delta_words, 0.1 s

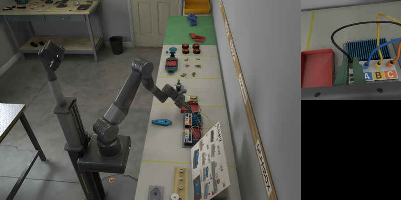R 226 1245 1418, 69 72 -9, -13 0 -99, 8. Base. Camera 1350, -3 63 78, 100 5 0

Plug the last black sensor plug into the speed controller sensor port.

R left 4 down 4 tipaway 0 close 8 B500500500
